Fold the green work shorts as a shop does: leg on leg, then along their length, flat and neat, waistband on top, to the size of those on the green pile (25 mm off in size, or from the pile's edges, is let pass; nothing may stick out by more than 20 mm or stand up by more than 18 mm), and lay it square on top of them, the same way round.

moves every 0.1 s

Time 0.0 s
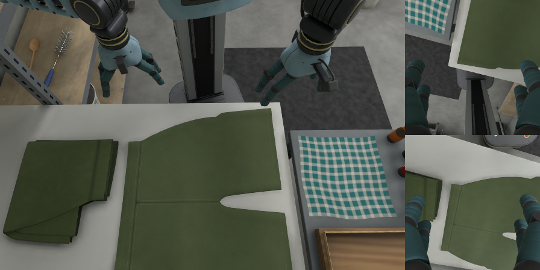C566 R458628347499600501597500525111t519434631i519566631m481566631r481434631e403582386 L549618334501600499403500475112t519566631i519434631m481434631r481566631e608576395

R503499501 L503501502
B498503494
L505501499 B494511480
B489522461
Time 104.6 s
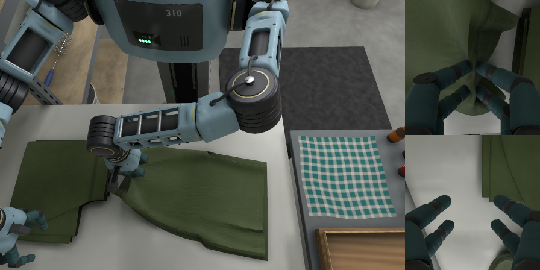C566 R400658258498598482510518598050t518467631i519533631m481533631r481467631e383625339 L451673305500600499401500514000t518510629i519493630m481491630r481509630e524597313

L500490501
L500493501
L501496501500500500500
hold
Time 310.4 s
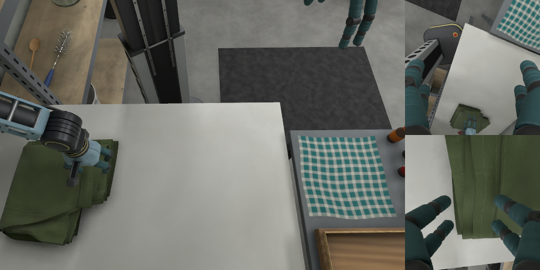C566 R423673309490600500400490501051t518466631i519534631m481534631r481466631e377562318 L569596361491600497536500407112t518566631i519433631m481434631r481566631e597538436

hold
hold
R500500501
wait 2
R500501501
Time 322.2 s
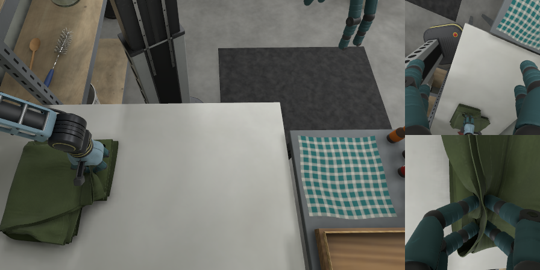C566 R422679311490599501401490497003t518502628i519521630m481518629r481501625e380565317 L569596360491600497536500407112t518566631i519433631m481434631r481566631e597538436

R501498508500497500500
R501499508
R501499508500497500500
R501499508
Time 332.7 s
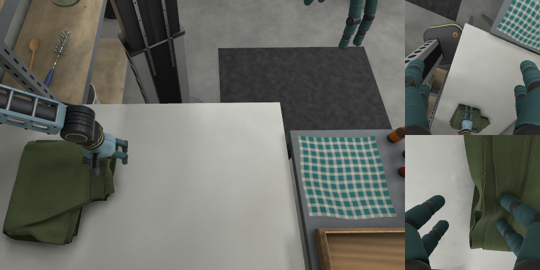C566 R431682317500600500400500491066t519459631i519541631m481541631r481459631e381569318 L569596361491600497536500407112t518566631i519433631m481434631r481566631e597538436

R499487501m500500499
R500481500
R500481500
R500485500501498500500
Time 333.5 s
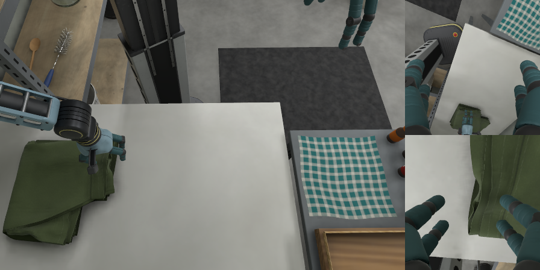C566 R431674316498600502402498482066t519459631i519541631m481541631r481459631e379565317 L569596361491600497536500407112t518566631i519433631m481434631r481566631e597538436

R510500497504483504500
R512499496504483505500
R514499495503483505500
R515499494503483505500
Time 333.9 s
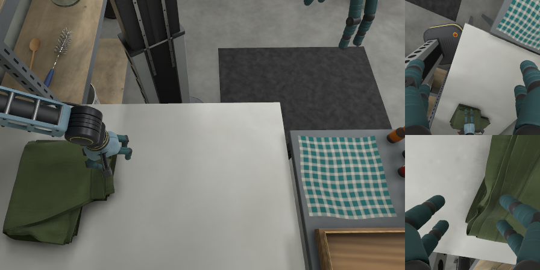C566 R435674315492600506407495463065t519459631i519541631m481541631r481459631e383568315 L569596361491600497536500407112t518566631i519433631m481434631r481566631e597538436

R515500494503483504500
R516500494504483504500
R517500494504483504500e522509489
R517500494504483504500e523509489
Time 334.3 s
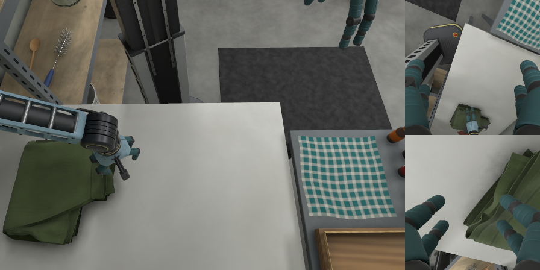C566 R440674312486599508417493445065t519459631i519541631m481541631r481459631e389572312 L569596361491600497536500407112t518566631i519433631m481434631r481566631e597538436

R517500494503483505500
R516499494503482505500
R515499495504482504500
R514500495504483504500
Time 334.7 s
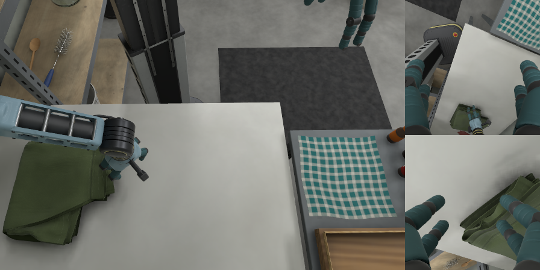C566 R446674310479597509430491429065t519459631i519541631m481541631r481459631e396574309 L570596361491600497536500407112t518566631i519433631m481434631r481566631e597538436

R513501496504483504500
R513501496503483504500
R513501496503483504500
R513502496503483505500
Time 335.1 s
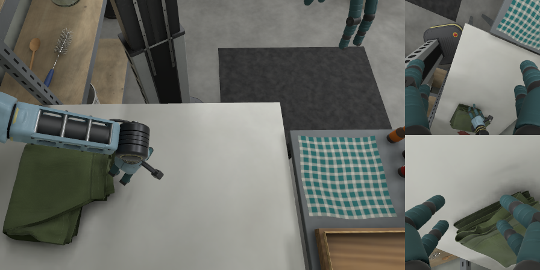C566 R450675308473596509446492416065t519459631i519541631m481541631r481459631e403577307 L570596361491600497536500407112t518566631i519433631m481434631r481566631e597538436

R512503496504483505500
R512503496504483505500
R512503496504483504500
R512504496503483504500
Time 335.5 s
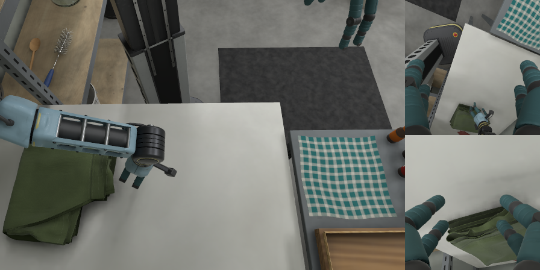C566 R454676306466594507464494407065t519459631i519541631m481541631r481459631e411579306 L570596361491600497536500407112t518566631i519433631m481434631r481566631e597538436

R512504496503482504500
R513504497503482504500
R513505497504483504500
R512505497504483504500
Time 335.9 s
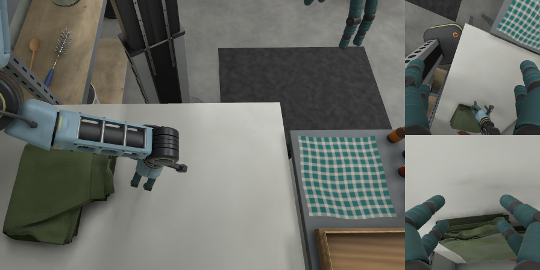C566 R458677305460592504484497401065t519459631i519541631m481541631r481459631e419581305 L570596361491600497536500407112t518566631i519433631m481434631r481566631e597538436

R512505497503483504500
R509503498502487503500
hold
hold
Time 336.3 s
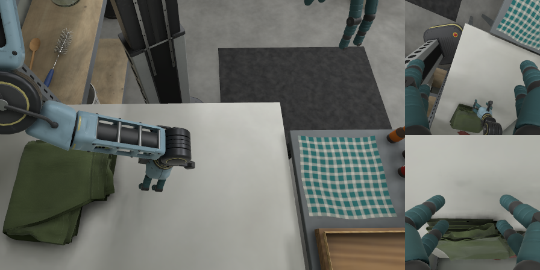C566 R462679303456590500500500400065t519459631i519541631m481541631r481459631e425582305 L570596361491600497536500407112t518566631i519433631m481434631r481566631e597538436

hold
hold
R499500500
Rt500497500i500503500m500503500r500497500
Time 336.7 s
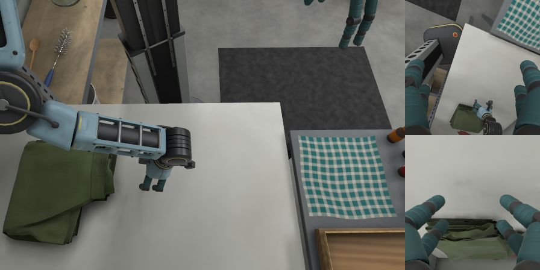C566 R462679303456590500500500400066t519459631i519541631m481541631r481459631e425582305 L570596361491600497536500407112t518566631i519433631m481434631r481566631e597538436

Rt500485500i500515500m500515500r500485500
Rt500478501i500524501m500524501r500475501
Ri500521500m500521500r500479500
Rt500489499
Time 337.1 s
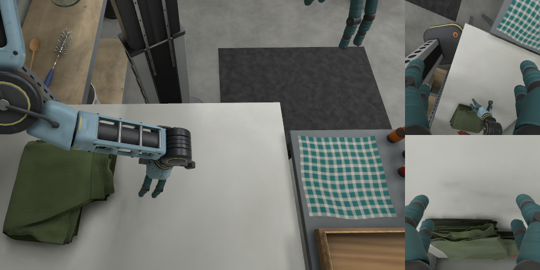C566 R462679303456590500500500400110t519437632i519563632m481563631r481437632e425582305 L570596361491600497536500407112t518566631i519433631m481434631r481566631e597538436

hold
Rm500502500
Rt500499500
Rr500499500
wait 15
R498500500
hold
hold
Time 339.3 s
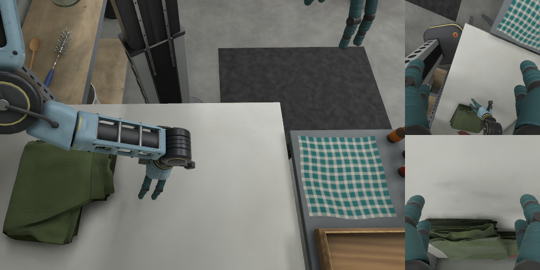C566 R462679303456590500500500400111t519434631i519566631m481566631r481434631e425582305 L570596361491600497536500407112t518566631i519433631m481434631r481566631e597538436

hold
R495497499500500499500t500503500i500496500m500496500r500504500
R491494497501500498500t500512500i500488500m500488500r500512500
R486491495t500512500i500488500m500488500
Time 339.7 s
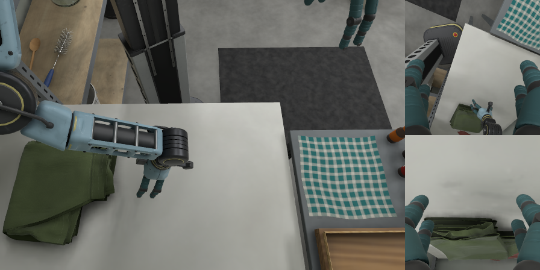C566 R460678302458591500500501400100t519442632i519559631m481559632r481441632e423582305 L570596361491599497536500407112t518566631i519433631m481434631r481566631e597538436

R484490494501501497500t500511500i500489500m500489500r500511500
R482489493501501497500t500511500i500489500m500489500r500510500
R481489492501501497500t500511500i500489500m500489500r500511500
R480488491501501497500t500511500i500489500m500489500r500511500
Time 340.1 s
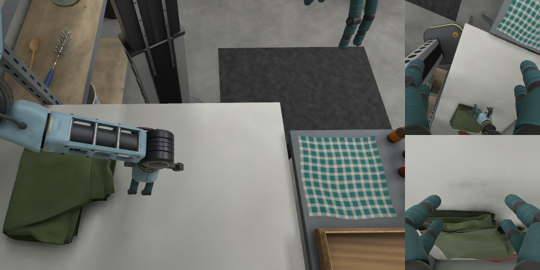C566 R455674300461592502500501400074t519456631i519546631m481546632r481453632e416578303 L570596361491599497536500407112t518566631i519433631m481434631r481566631e597538436

R478488491502501496500t500511500i500489500m500490500r500510500
R476488490502501496500t500510500i500489500m500489500r500510500
R475489490502501496500t500505500i500496500m500496500r500509500
R473491489501501496500t500503500i500495500m500496500r500504500
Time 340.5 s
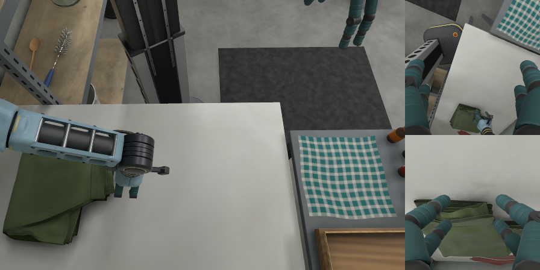C566 R447671297465594504499503400054t519466631i519536631m481536632r481464632e407573303 L570596361491599497536500407112t518566631i519433631m481434631r481566631e597538436

R472493488501502495500i500498499m500498499r500501499
R470496487502502495500t500506499i500492499m500492499r500506499
R470498486502501495500t500501500i500499500m500499500r500501500
R469499486502501495500t500499500m500499500r500501500
